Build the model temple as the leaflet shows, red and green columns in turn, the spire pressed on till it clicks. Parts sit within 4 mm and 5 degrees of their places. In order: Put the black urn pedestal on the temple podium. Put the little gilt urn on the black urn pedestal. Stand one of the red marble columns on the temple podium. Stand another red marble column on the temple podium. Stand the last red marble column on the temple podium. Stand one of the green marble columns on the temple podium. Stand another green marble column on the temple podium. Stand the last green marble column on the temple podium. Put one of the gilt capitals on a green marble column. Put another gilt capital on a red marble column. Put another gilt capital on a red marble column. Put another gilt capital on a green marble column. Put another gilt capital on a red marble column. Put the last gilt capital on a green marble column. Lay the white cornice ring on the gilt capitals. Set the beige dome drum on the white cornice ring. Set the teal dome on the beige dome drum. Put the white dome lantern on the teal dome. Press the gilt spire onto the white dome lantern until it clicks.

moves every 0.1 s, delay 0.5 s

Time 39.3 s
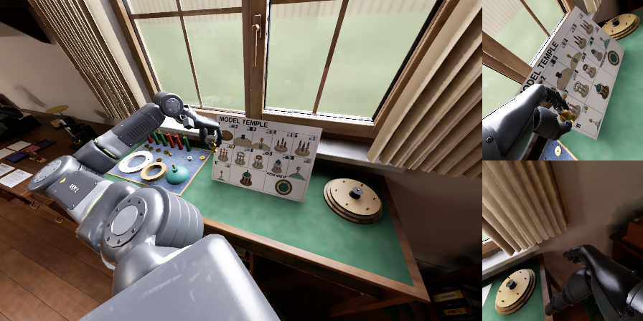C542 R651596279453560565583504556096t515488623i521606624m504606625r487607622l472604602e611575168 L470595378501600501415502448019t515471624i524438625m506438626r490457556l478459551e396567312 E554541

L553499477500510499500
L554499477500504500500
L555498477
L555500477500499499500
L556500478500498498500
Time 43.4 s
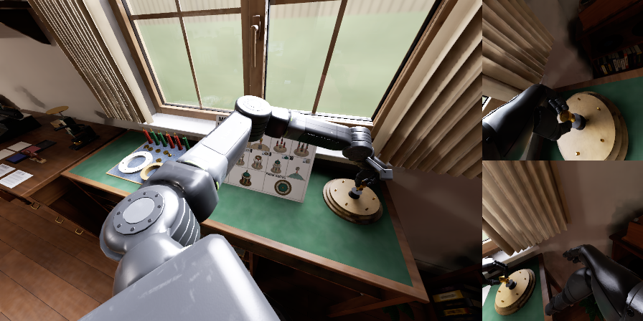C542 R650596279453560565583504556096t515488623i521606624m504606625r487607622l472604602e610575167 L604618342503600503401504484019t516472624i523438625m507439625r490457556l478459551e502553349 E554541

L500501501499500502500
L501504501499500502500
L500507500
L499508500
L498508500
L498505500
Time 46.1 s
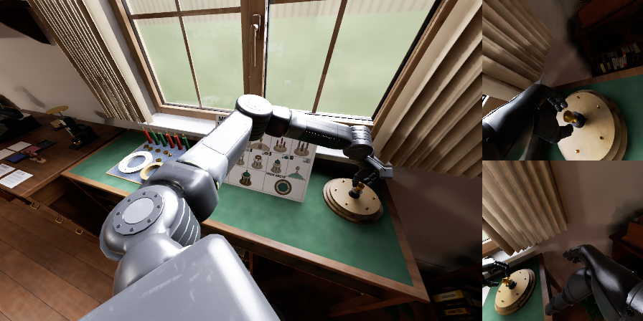C542 R650596279453560565583504556096t515488623i521606624m504606625r487607622l472604602e610574167 L603617343501600502401502484036t515480624i524429626m506429625r490458559l478459553e502552348 E554541

Lr500500502l501500502
L493495500t500501500i500498500m500499500
L483489500
L469483500i500499500m500499500
L456479500501501501500t500501500l500501501
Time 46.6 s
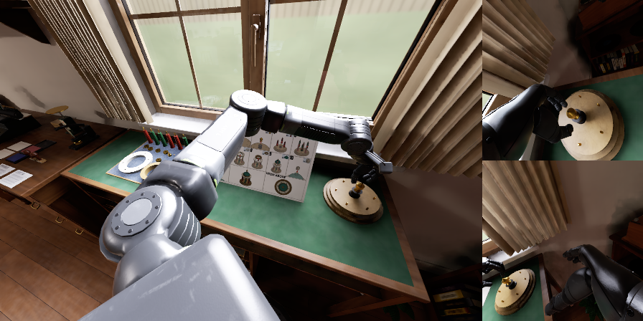C542 R650596279453560565583504556096t515488623i521606624m504606625r487607622l472604602e610574167 L600614343501600502401501484036t515479624i524428626m506428625r490459565l478460558e499549350 E554541

L447479501502501501500e452487511
L444480502502501501500e447489509
L443482502502502501500e445493506
L442484504502502502500e443496503
L442485506502502501500e443500499
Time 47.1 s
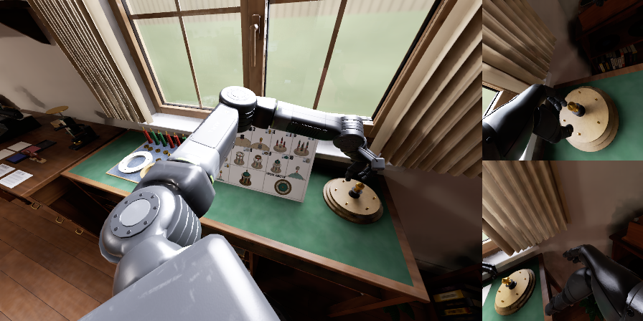C542 R650596279453560565583504556096t515488623i521606624m504606625r487607622l472604602e610574167 L592609343501600502401502484038t515480624i524426626m506427625r490459566l479460559e493547352 E554541

L442487508502501501500e442504494
L442488509502501501500
L442490510502502502500
L443493512502502502500
L443494515502502501500
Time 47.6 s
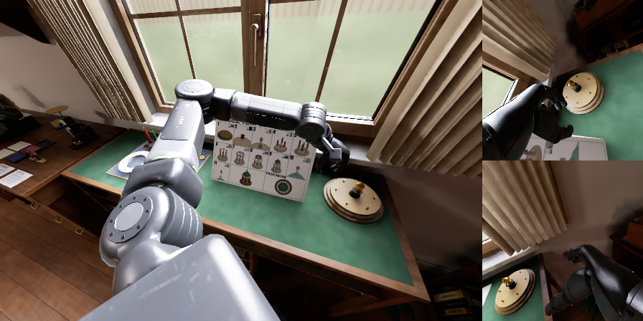C542 R650596279453560565583504556096t515488623i521606624m504606625r487607622l472604602e610574167 L564600344500600507401501486039t515480624i524426626m506426625r490459566l479461560e466543356 E554541

L443495517502502501500
L444496517502502501500
L444497518502501501500e455523466
L444498519502501501500e461523466
L445499520502498501500e466525465
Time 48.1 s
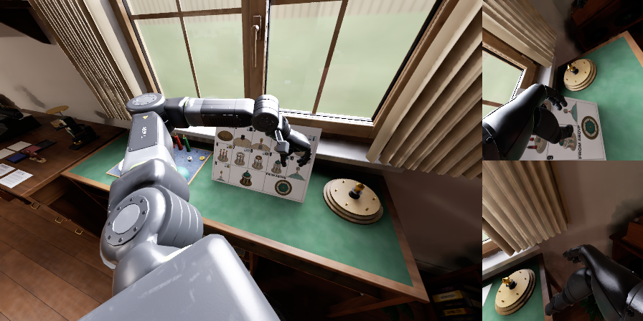C542 R651596279453560565583504556096t515488623i521606624m504606625r487607622l472604602e610575168 L536596350500599511401501489039t515480624i524426626m506426625r490459566l479461560e437548351 E554541

L445499520501492501500e469520464
L445499520501486501500e473518464
L446499520500482501500e477514466
L446499521500480501500e481513468
L447499522500479501500e485511471
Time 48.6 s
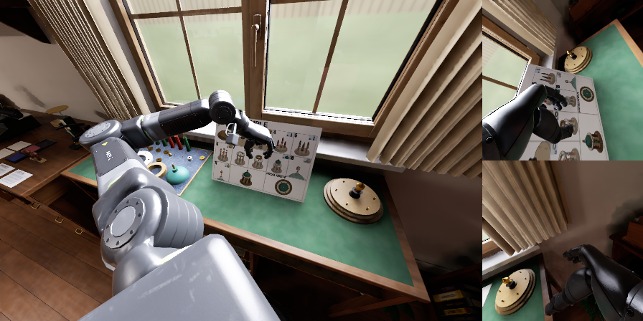C542 R650596279453560565583504556096t515488623i521606624m504606625r487607622l472604602e611575168 L507594360500599515400501491039t515480624i524426626m506426625r490459566l479461560e412559335 E554541

L448499524500480501500e488508475
L449500526500480501500e491505480
L449502529500480501500e493504484
L452502531500480501500e495503489
L454503533500480501500e499501497
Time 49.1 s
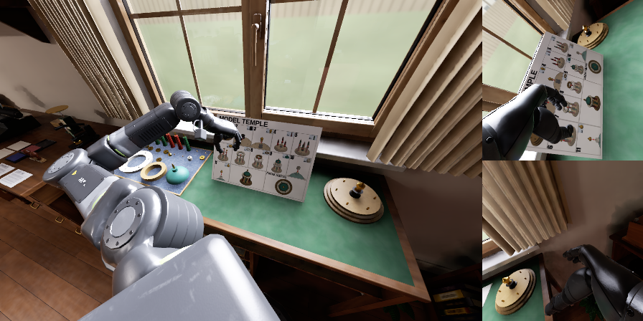C542 R650595279453560565583504556096t515488623i521606624m504606625r487607622l472604602e611574168 L479594371495599514407501464039t515480624i524426626m506426625r490459566l479461560e398567317 E554541

L455504535500480500500e500500500
L457505537501480500500e502496506
L459505539501480501500e503495509
L459506542501480501500e506495515
L461507543501480501500e509494521
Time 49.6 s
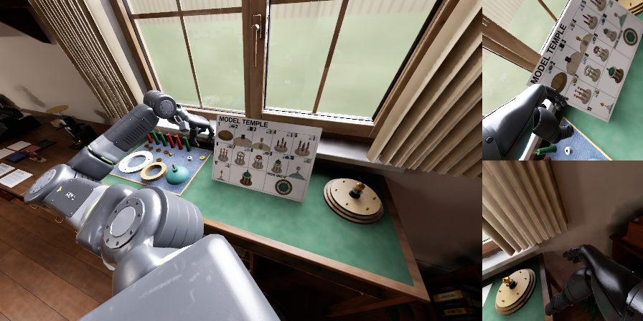C542 R651596279453560565583504556096t515488623i521606624m504606625r487607622l472604602e611575168 L453595385490599511425500434039t515480624i524426626m506426625r490459566l479461560e394571307 E554541

L463507543501480501500
L464506544501480501500
L464508544501480501500
L464510544501480501500
L467516541501484501500
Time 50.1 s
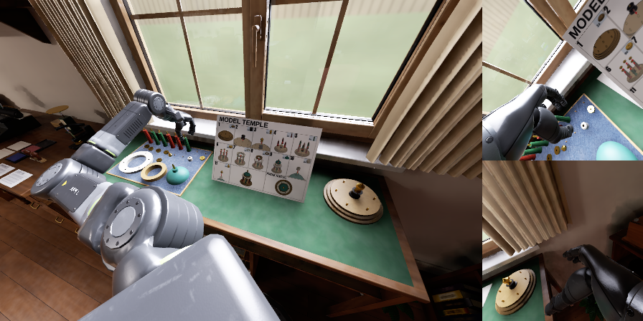C542 R651596279453560565583504556096t515488623i521606624m504606625r487607622l472604602e611574168 L431599405487599507452500412039t515480624i524426626m506426625r490459566l479461560e396569311 E554541

L471524537501491500500
L479527526501497501500
L488525515
L496517506
hold
